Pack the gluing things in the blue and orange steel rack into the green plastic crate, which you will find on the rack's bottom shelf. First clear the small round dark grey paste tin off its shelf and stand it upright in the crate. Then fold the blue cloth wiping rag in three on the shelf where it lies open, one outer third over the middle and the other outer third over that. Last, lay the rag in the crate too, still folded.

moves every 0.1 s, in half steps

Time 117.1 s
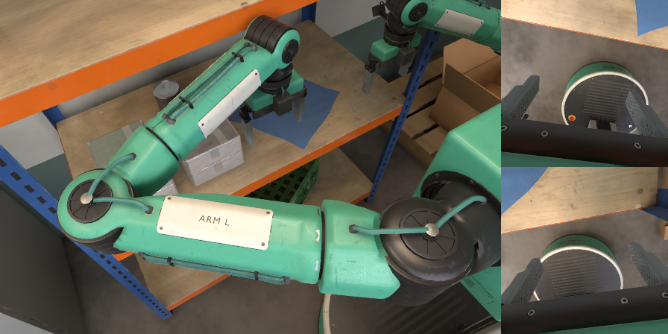C554 R575662429500600499587501550110e657646446 L501646378500600500587500549110e443605308

L501498498
R501504498 L501502498
R503514499e500516500 L502514501e501516503
R503528499e500532500 L503530499e501534503
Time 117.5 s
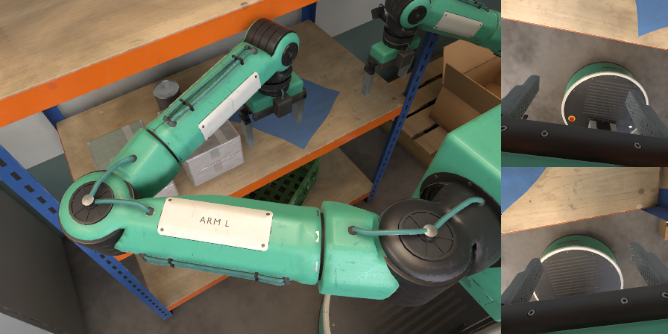C554 R575665429500600499587501550110e657647446 L501649379500600500587500549110e443606308

R501542498e500542500 L503542499e501544503
R500550500e501546498 L501550498e500548500
R502550501e504548497 L501552498e500548500
R503540499e500542500 L501542498e499542502
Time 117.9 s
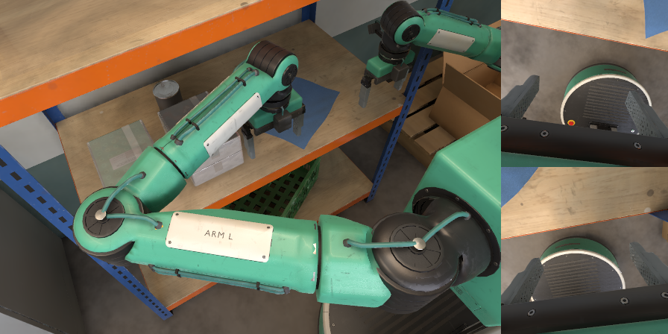C554 R575676429500600499587501550110e658657445 L501660378500600500587500549110e443616308

R501538498e500542500 L503536499e501542503
R501540498e500542500 L503536499e501542503
R501540498e500542500 L501540498e501542503
R503538499e500542500 L500538500e501542503
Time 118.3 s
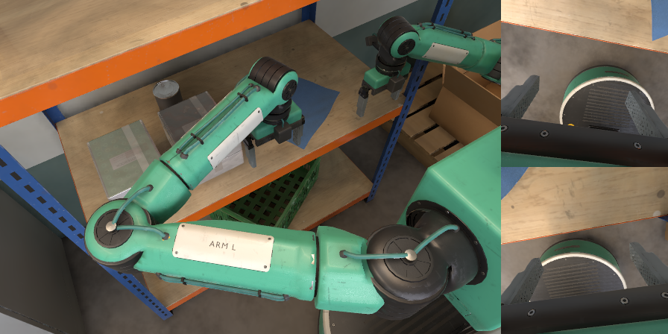C554 R575683429500600499587501550110e658666445 L501667378500600500587500549110e443625308

R503538499e500542500 L501538498e501542503
R501536498e497540501 L503536499e501540503
R501528498e496536503 L503528499e501536503
Re496520503 L500512500e501522503
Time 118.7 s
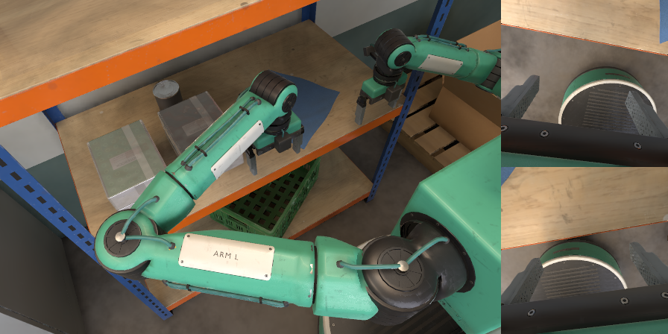C554 R575691429500600499587501550110e657674446 L501675378500600500587500549110e443633308

L501500498
R500498500
hold
hold
R517504477496504498500e513482505 L482494520503494504500
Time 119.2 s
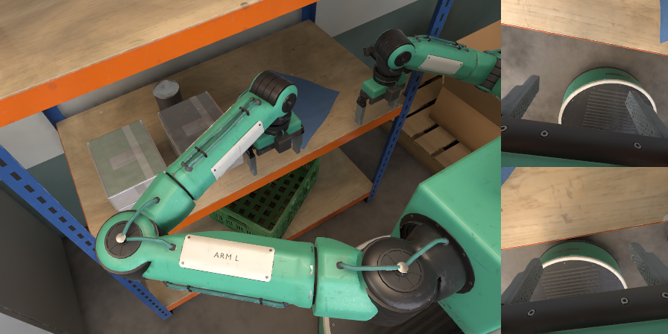C554 R575691429500600499587501550110e657675446 L501675378500600500587500549110e443634308

R535510453492508493500e531466510 L463486543507490508500
R552512433488514489500e541452513 L448478563509486512500
R558514418484516487500e541446513 L437472575510482515500
R556514405482518488500e530442512 L431470581510480515500
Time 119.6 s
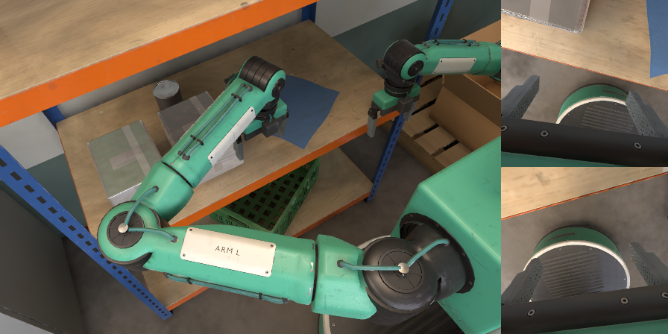C554 R584694416506599491591498542110e665666448 L490671391492600505581504558110e444632312

R547512400482518488500e518442512 L430470583512480516500
R527506396487514491500e484458512 L430470583512478516500
R508502393492508493500e451490510 L428470582514478517500
R490498397493504496500e425512505 L428472582512480516500
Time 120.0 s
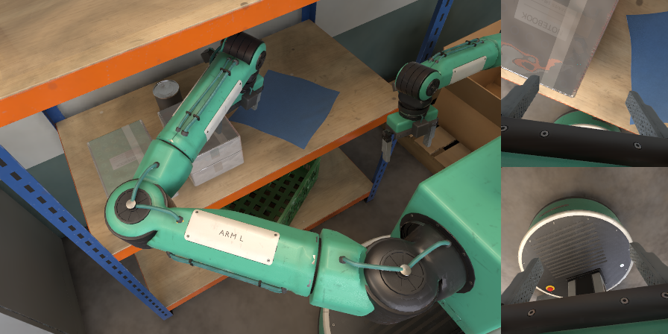C554 R590696394512598481594495533110e662658451 L475665408480597511571507570110e446628321

R480494407495504497500e415516502 L429470580511480517500
R479494425496504498500e423510499 L431470581513480518500
R485496444496502498500 L428472582514478517500
R492498468 L426478582515476519500
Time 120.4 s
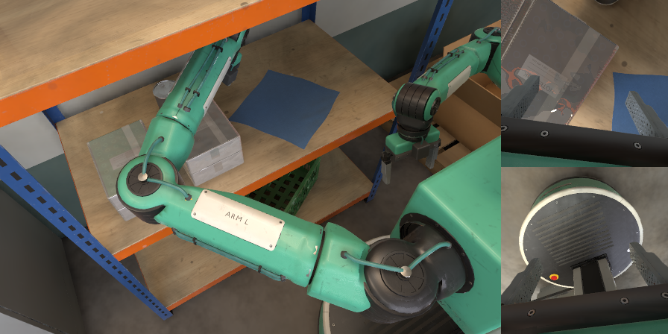C554 R586695378514597479595493530110e645660451 L460659425468594514558508581110e450625331

L427486581515476519500
L427498576515476519500e529494555
L425512571515476519500
L427532563515478519500
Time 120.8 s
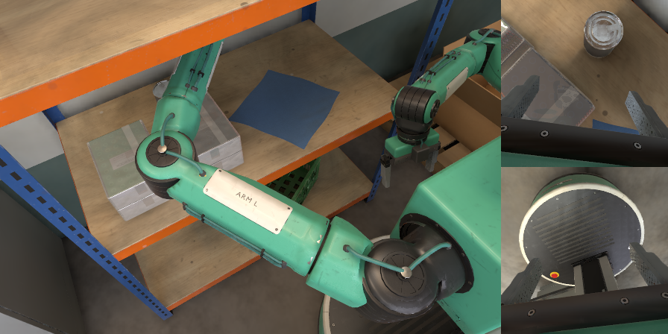C554 R586695377514597478595493531110e644660451 L443659442453587515542507591110e456624342

L432552554515478519500
L438564544515478519500
L445568534513478518500
L459558525510484515500e521530532
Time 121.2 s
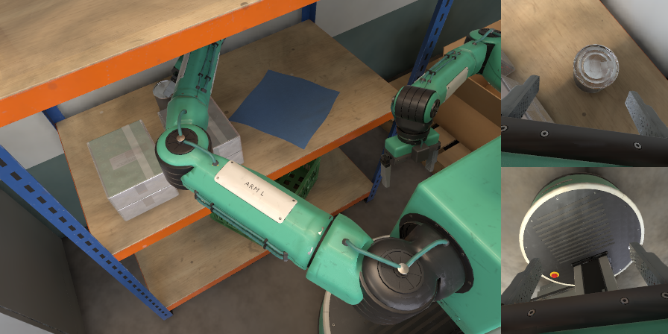C554 R586695377514597478595493531110e644660451 L429672451440579513525503597110e461632351

L471542516509488509500
L485520508506494506500
hold
hold
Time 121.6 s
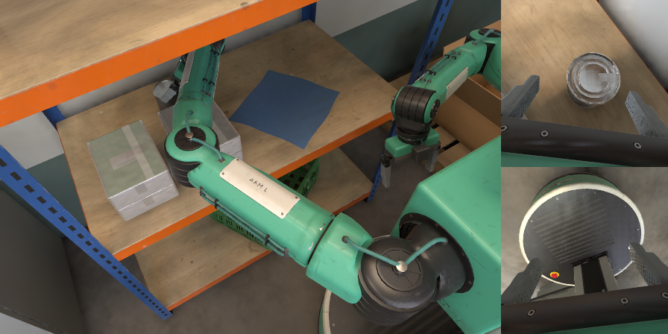C554 R586695377514597478595493531110e644660451 L425678454435575513520500598110e463634354

hold
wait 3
L504496497
hold
hold
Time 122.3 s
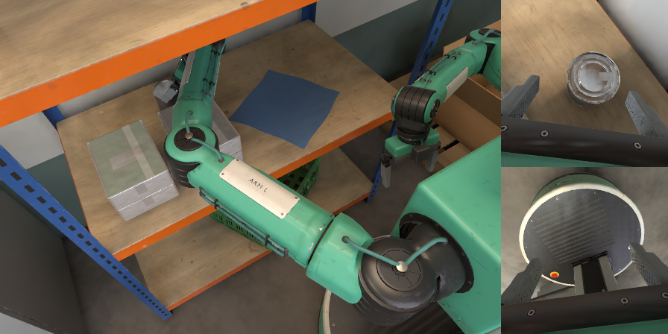C554 R586695377514597478595493531110e644660451 L426678454435575513520500598110e463634354

hold
L492520511499506497500
L481542522498512495500
L474556522
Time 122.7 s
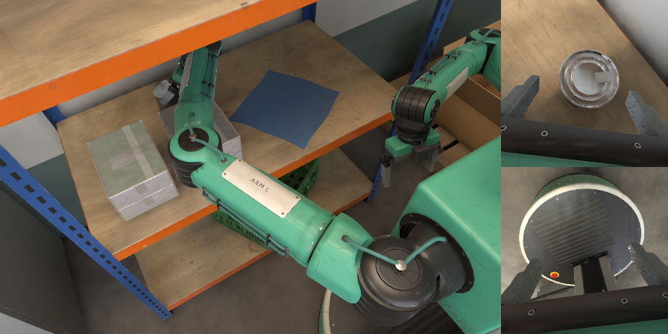C554 R586695377514597478595493531110e644660451 L423684457438577516525500597110e464637355

L469554515501504498500
L472550510
L475540505
L487522502
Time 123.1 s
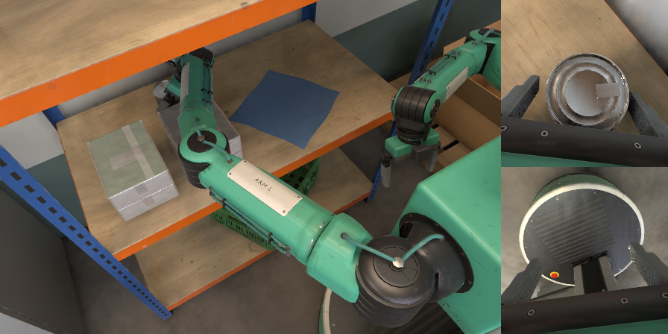C554 R586695377514597478595493531110e644660451 L417694459438577516526500597110e467643358

hold
L501498498
L499496497500500500460
L501498498500500500460
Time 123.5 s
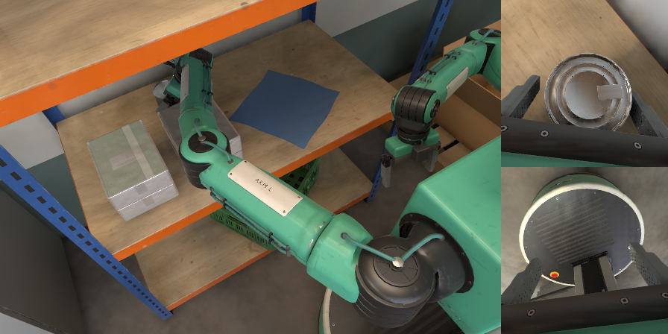C554 R586695377514597478595493531110e644660451 L416695459438577516526500597109e467644359

L503496499500500500460
L503496499500500500460
L501496498500500500490
L501496498502500501490
L501496498502500501490
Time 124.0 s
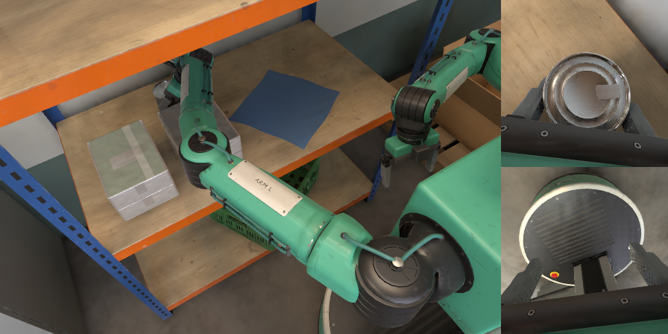C554 R586695377514597478595493531110e644660451 L417695459438577517526500597079e467644359

hold
hold
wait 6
L511468506e508482514
L523440512499502502500
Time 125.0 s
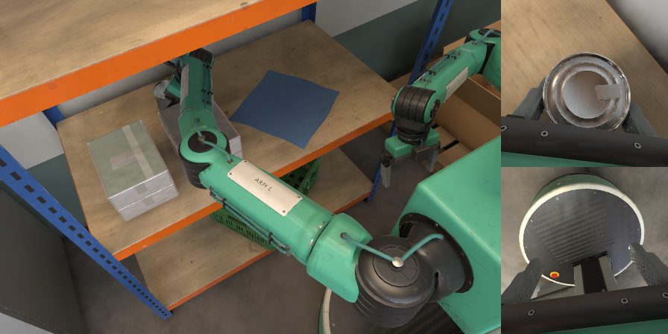C554 R586695377514597478595493531110e644660451 L417693460438577517526500597079e467642359

L547430514500510500500
L563442509502520501500
L574456506502528501500
L583466502502534501500e474484468
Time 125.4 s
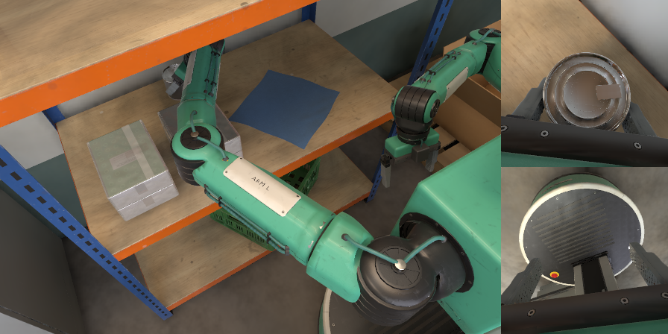C554 R586695377514597478595493531110e644660451 L429681462440576525538499592079e464637356

L590476501502538501500e475486466
L591478500503538499500
L591476500503538499500
L593476500503538499500
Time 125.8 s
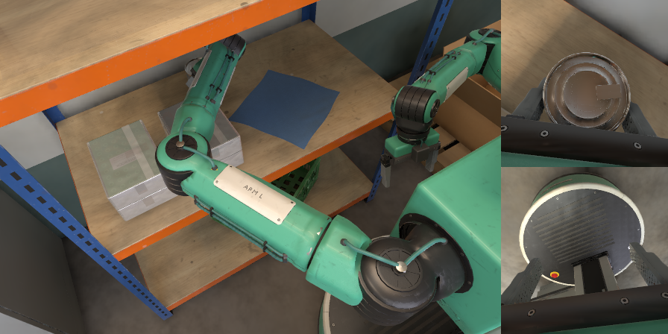C554 R586695377514597478595493531110e644660451 L448677463450576542562498578079e459634349

L593476500502538501500
L594478499502540501500e492492486
L590478494504538502500e492492486
L587480490504538500500e492494486
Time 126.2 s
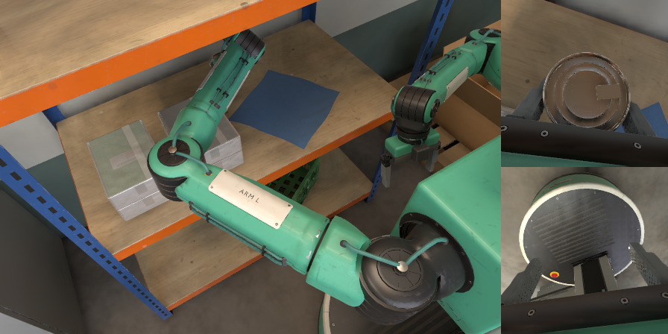C554 R586695377514597478595493531110e644660451 L467673463463574556582498558079e457633345

L587486486503538499500
L584488480503538499500
L582490474502538501500
L580494466502538501500
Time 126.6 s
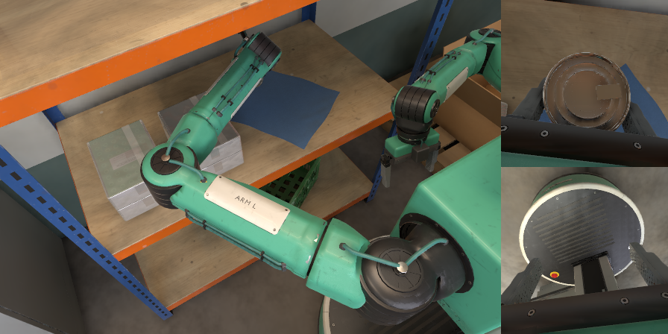C554 R586695377514597478595493531110e644660451 L483671460478573564593497536079e454633341

L585500457502538501500
L586504447503538499500e483506468
L583510436503538499500e482508465
L580514428502538501500e481510460
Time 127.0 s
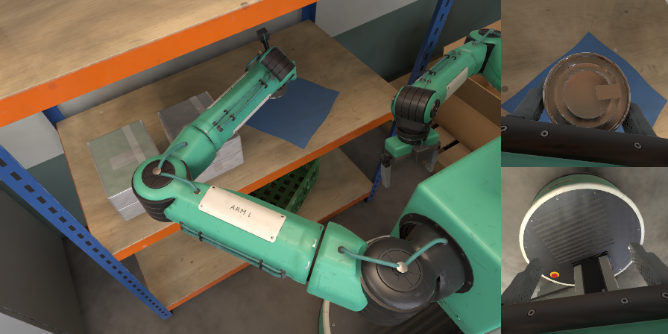C554 R586695377514597478595493531110e644660451 L501672450496572569600497509079e451634335

L576520418502540501500e482514458
L574526415503538499500e481520455
L571524411503538499500e482514454
L572528409502538501500e484514457
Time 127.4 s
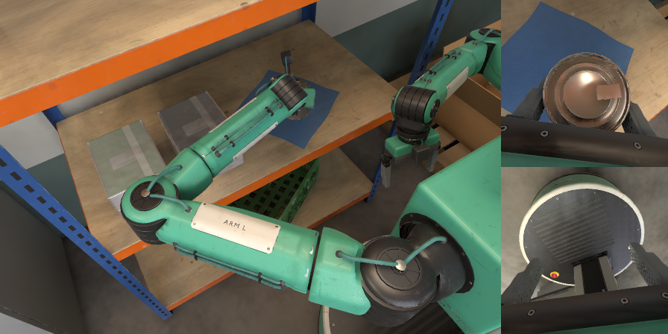C554 R586695377514597478595493531110e644660451 L517677433516571569598497480079e447637325

L571526411502538501500
L572526409503538499500
L570528408503538499500
L570528408502538501500e492512473
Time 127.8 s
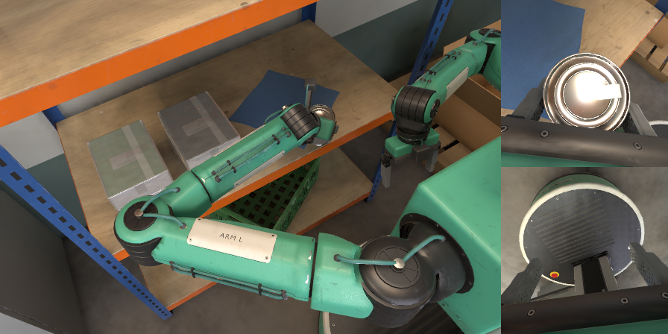C554 R586695377514597478595493531110e644660451 L534684412536570562587499451079e445641317

L568526412502538501500e498508483
L564522416502534501500e495510484
L550518434500528500500e499510493
L536512451500520500500e498506495
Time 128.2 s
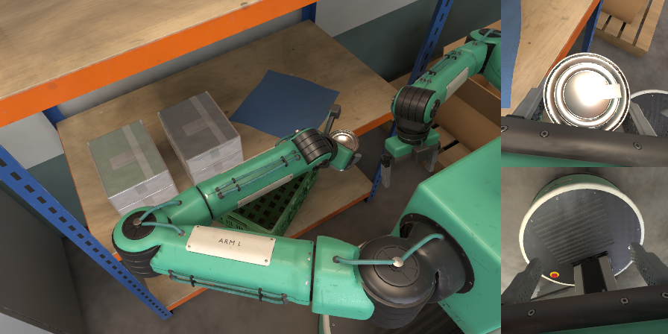C554 R586695377514597478595493531110e644660451 L546688397549569553574500433079e444643314

L519506474500510500500e501504498
L507500490
hold
hold
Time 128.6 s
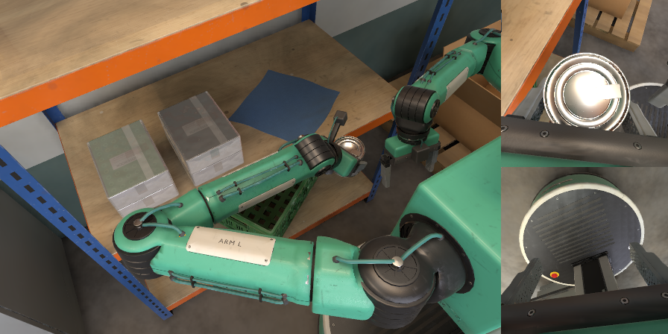C554 R586695377514597478595493531110e644660451 L549690392552569550569500428079e444644314

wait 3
L502498501
hold
L501498498
hold
hold
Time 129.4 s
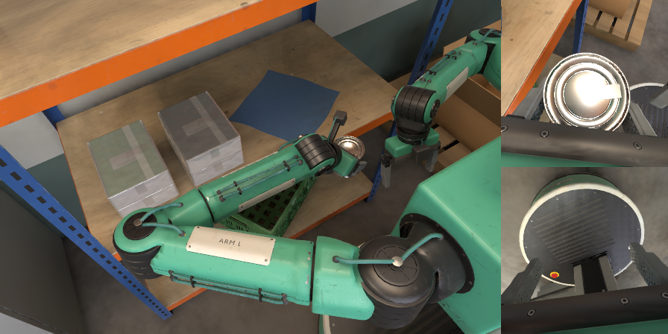C554 R586695377514597478595493531110e644660451 L549690392552569550569500428079e444644314

R501502498 L503500499
R501508498e502512501 L503508499e498508499
R502520501e504522500 L501518498e498518499
R502532501e504532500 L500528500e499530497
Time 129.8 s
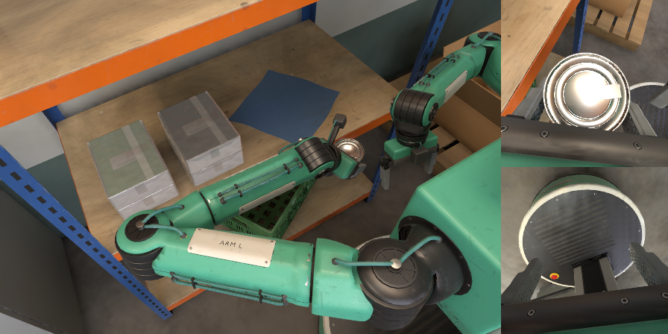C554 R586698377514597478595493531110e644662450 L549693392552569550569500428079e444646314

R501540498e504540500 L501538498e501538498
R501544498e503542499 L501544498e501542498
R501540498e503540499 L501538498e500540500
R501534498e502536501 L501532498e500534500
